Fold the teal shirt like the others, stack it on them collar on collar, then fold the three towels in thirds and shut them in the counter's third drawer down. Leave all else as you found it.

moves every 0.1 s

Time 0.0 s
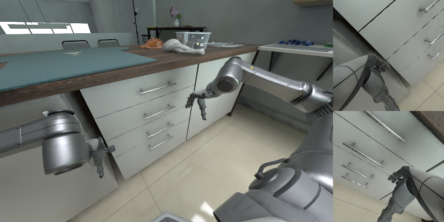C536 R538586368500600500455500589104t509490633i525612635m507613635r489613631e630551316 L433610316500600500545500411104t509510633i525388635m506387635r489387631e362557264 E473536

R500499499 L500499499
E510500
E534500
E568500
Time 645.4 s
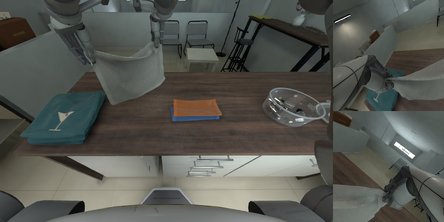C549 R487546397492598520481479596000t516536633i526552635m507552636r489551632e574494320 L432546353499600508576506436000t518456634i527446636m505450634r489449631e386477279 E500549

R480511504502496501500t505539481 L496507485500494501500t505460477
R481511504502496501500t505539481 L497507485500494502500t505460477
R481510503501497501500t505539481 L497506486501494502500t505460477
R481510504501497501500t505539481 L496506486501495501500t505460477
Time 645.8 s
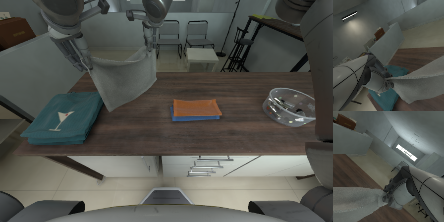C549 R478551399490597520476478595000t516536633i526552635m507552636r489551632e567497323 L429549348496599509581509443000t518456634i527446636m505450634r489449631e386477278 E500549

R480511504502496500500t505539481 L495507486500495501500t505460477e501498499
R480511504502496500500t505538481 L496507486500494501500t505460477e502499501
R480511504502496501500t505538481 L497507486500494501500t505460477e498505505
R480510504501497501500t505538481 L497507487500494501500t505460477e494509507
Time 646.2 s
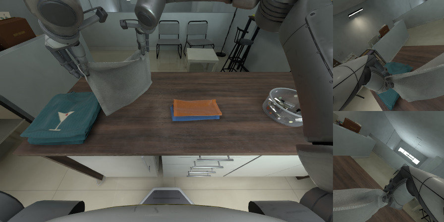C549 R469556402488597522471476593000t516536633i526552635m507552636r489551632e560502326 L427552342495599509586509449000t518456634i527446636m505450634r489449631e385477277 E500549

R478510502501496501500t505539481 L496507489500495501500t505460477
R476510500501495500500t505539481 L495507491500495501500t505460477
R475509499501495500500t505538481 L496508491500495500500t505460477
R475508500500496501500t505538481 L496508491499496500500t505460477
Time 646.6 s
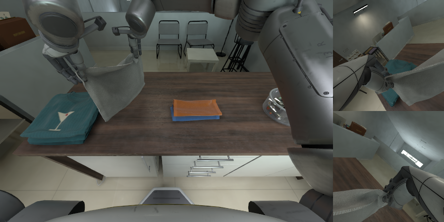C549 R458561403487597522465475590000t516536633i526552635m507552636r489551632e552507328 L425556339494599509589510456000t518455634i527446636m505450634r489449631e383479278 E500549

R475509500500496501500t505538481 L496508491499496500500t505460477
R476509500500496500500t505538481 L496507491500495500500t505460477
R476509500501495500500t505538481 L496507491500495500500t505460477
R475509500501495501500t505538481 L496507491500495500500t505460477
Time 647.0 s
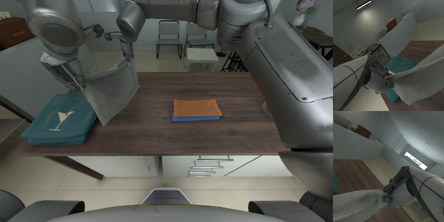C549 R447565403486597520459475588000t516536633i526552635m507552636r489551632e543513330 L423560335493599508592510462000t518455634i527446636m505450634r489449631e382480279 E500549

R475509500501495501500t505538481 L497508492500495500500t505460477
R475509500500496500500t505538481 L497508492500496501500t505460477
R475509500500496500500t505538481 L496508491500496501500t505460477
R478509499501496501500t505538481 L496507492500496500500t505460477
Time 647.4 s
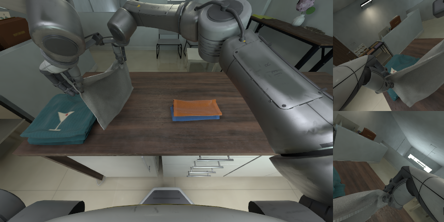C549 R436570404485597519454476585000t516536633i526552635m507552636r489551632e533520330 L421563332492599508594510468000t518455634i527446636m505450634r489449631e382481279 E500549

R484507498501497501500t505538481 L498506494500497500500t505460477
R489505498t505538481 L500505496500498500500t505460477
R491505499500499500500t505538481 L501505497500498500500t505460477
R491506498501498500500t505538481 L500506498t505460477
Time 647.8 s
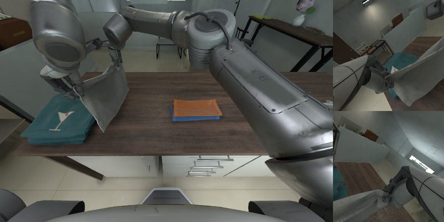C549 R430572404484597519452476584000t516536633i526552635m507552636r489551632e527524329 L420566331492599508595510471000t518455634i527446636m505450634r489449631e382482281 E500549

R490507498501498501500t505538481 L499506498500499500500t505460477
R490507498t505538481 L499505497500499500500t505460477
R490506498500499501500t505538481 L500505496500498500500t505460477e503500504
R491505497500498500500t505538481 L500505497t505460477
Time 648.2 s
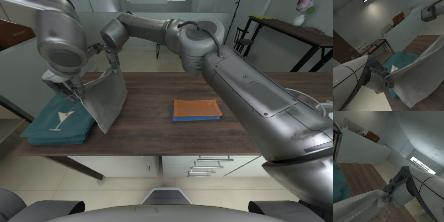C549 R426576404483597519450475583000t516536633i526552635m507552636r489551632e523528328 L419569330492599508596510473000t518455634i527446636m505450634r489449631e382483282 E500549

R492505498t505538481 L500505497500499500500t505460477
R492505498t505538481 L500505497500499500500t505460477
Rt505538481 Lt505460477
Rt505538481 Lt505460477
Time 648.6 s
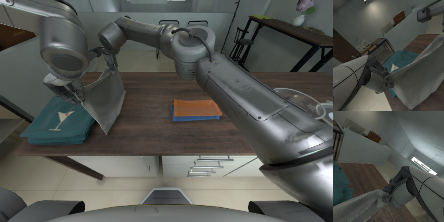C549 R423578403483597519449475583000t516536633i526552635m507552636r489551632e518531327 L419571330492599508596510473000t518455634i527446636m505450634r489449631e382483282 E500549

Rt505538481 Lt505460477
Rt505538481 Lt505460477
Rt505538481 Lt505460477
Rt505538481 Lt505460477
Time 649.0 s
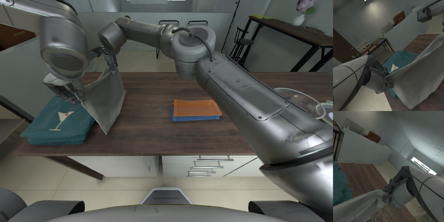C549 R423578404483597519449475583000t516536633i526552635m507552636r489551632e518531327 L419571330492599508596510473000t518455634i527446636m505450634r489449631e382483283 E500549

Rt505538481 Lt505460477
Rt505538481 Lt505460477
Rt505538481 Lt505460477
Rt505538481 Lt505460477
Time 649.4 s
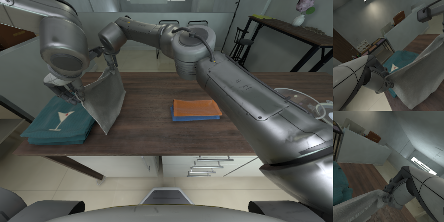C549 R423578404483597519449475583000t516536633i526552635m507552636r489551632e518531327 L419571330492599508596510473000t518455634i527446636m505450634r489449631e382483283 E500549

Rt505538481 Lt505460477
Rt505538481 Lt505460477
Rt505538481 Lt505460477
Rt505538481 Lt505460477
Rt505538481 Lt505460477
R503499498t505538481 L503499499t505460477
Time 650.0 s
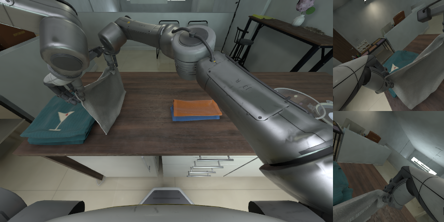C549 R423578404483597519449475583000t516536633i526552635m507552636r489551632e518531327 L419571330492599508596510473000t518455634i527446636m505450634r489449631e382483283 E500549

R506502498t505538481 L507502499t505460477
R510505499t505538481 L511505499t505460477
R513506499t505538481 L513507499t505460477
R513505499500499500500t505538481 L513507499t505460477
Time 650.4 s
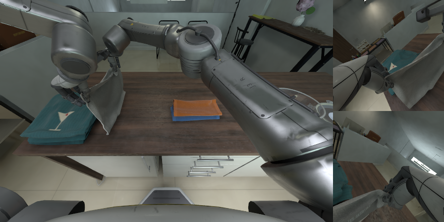C549 R426580404483597519449475583000t516536633i526552635m507552636r489551632e522531328 L423574330492599508596510473000t518455634i527446636m505450634r489449631e386482286 E500549

R513505498t505538481 L513506498t505460477
R513507497t505538481 L513507498t505460477
R517511498t505538481 L517511499t505460477
R522516499t505538481 L521516499t505460477e525501525
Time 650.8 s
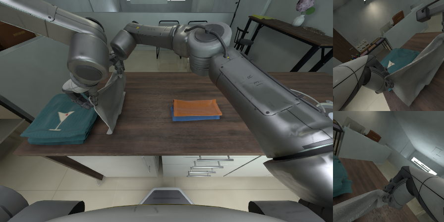C549 R432584404483597519449475582000t516536633i526552635m507552636r489551632e529530331 L429578330492599508596510473000t518455634i527446636m505450634r489449631e392482293 E500549

R524518499t505538481 L524518499t505460477e529502527
R524518499t505538481 L524518499t505460477
R523518498t505538481 L523518499t505460477
R522518497t505538481 L522518499t505460477
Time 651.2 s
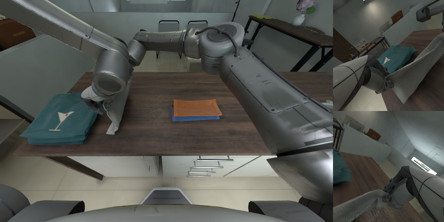C549 R441593404483597519449475582000t516536633i526552635m507552636r489551632e538531333 L438587330492599508596510473000t518455634i527446636m505450634r489449631e404484304 E500549

R523518498t505538481 L522518499t505460477
R523517499t505538481 L523518499t505460477
R520515499499500500500t505538481 L522517499500500502500t505460477
R517514499498500499500t505538481 L521517498501500503500t505460477
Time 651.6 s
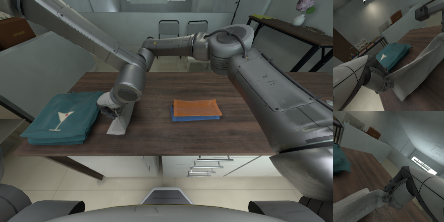C549 R450600404483597518449476582000t516536633i526552635m507552636r489551632e545532335 L447595330490599508596512473000t518455634i527446636m505450634r489449631e416488314 E500549

R515513499t505538481 L520517498501500504500t505460477e536512519
R515512499498500499500t505538481e507507502 L519516499501500504500t505460477
R515513498498500499500t505538481 L519516498501500504500t505460477
R515513498499500499500t505538481 L520516498502500503500t505460477
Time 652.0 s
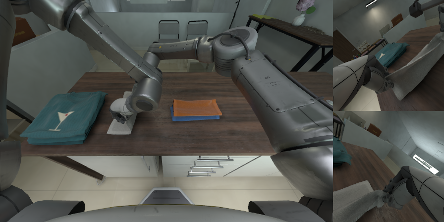C549 R455605404484598516448478583000t516536633i526551635m507551636r489551632e549534335 L454601330485598509595517474000t518455634i527446636m505450634r489449631e431494321 E500549

R515513499499500499500t505538481 L520517499502500503500t505460477
R515513499498500499500t505538481 L520517499501500504500t505460477
R515513499498500498500t505538481 L520517499501500504500t505460477
R515512499t505538481 L519516499501500504500t505460477
